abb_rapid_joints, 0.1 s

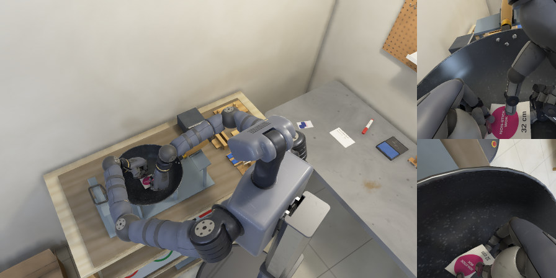R joints 70 13 -90 89 -110 62 83, 522 76 143, 68 22 -70, -73 32 -61, 6, tips 15 33 124, 15 65 125, 6 44 72, -10 41 64, -22 40 57. L joints 61 21 -66 57 99 -71 -51, 578 69 128, -25 -6 -97, -20 98 -1, 0, tips 21 -44 80, 17 -48 124, 6 -44 74, -10 -40 66, -22 -39 60. Torso joints 772. Base. Camera -169 549 1478, 39 -49 -78, -77 -64 2
T_ROB_R: MoveAbsJ [70.1,13.4,-90.2,88.8,-110.3,62.2,83.0], vmax, fine, tool0;
T_ROB_R: g_MoveTo 6.3;
T_ROB_R: Set_thumb [15.5,33.0,124.1];
T_ROB_R: Set_index [15.0,64.8,124.7];
T_ROB_R: Set_middle [6.3,43.7,72.4];
T_ROB_R: Set_ring [-9.8,40.8,64.1];
T_ROB_R: Set_little [-21.8,39.6,57.0];
T_ROB_L: MoveAbsJ [60.8,21.3,-65.6,56.8,98.9,-71.5,-50.8], vmax, fine, tool0;
T_ROB_L: g_MoveTo 0.0;
T_ROB_L: Set_thumb [20.9,-44.0,80.4];
T_ROB_L: Set_index [17.2,-47.6,124.4];
T_ROB_L: Set_middle [6.3,-43.6,74.3];
T_ROB_L: Set_ring [-9.8,-40.1,66.2];
T_ROB_L: Set_little [-22.0,-38.7,59.6];
Set_torso [772.1];
Set_base [0.0,0.0,0.0];

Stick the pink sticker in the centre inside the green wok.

T_ROB_R: MoveAbsJ [70.2,13.4,-90.2,88.7,-110.1,62.2,82.9], vmax, fine, tool0;
T_ROB_R: g_MoveTo 7.3;
T_ROB_R: Set_thumb [15.5,32.5,124.1];
T_ROB_R: Set_index [14.1,64.8,125.7];
T_ROB_R: Set_middle [6.3,43.9,74.1];
T_ROB_R: Set_ring [-9.8,41.0,65.4];
T_ROB_R: Set_little [-21.8,39.6,58.9];
T_ROB_L: MoveAbsJ [60.5,21.0,-65.7,56.0,98.7,-71.4,-51.3], vmax, fine, tool0;
T_ROB_L: Set_thumb [20.9,-44.3,80.5];
T_ROB_L: Set_index [14.3,-60.4,127.3];
T_ROB_L: Set_middle [6.3,-44.0,74.4];
T_ROB_L: Set_ring [-9.8,-40.1,66.1];
T_ROB_L: Set_little [-22.2,-39.1,60.4];
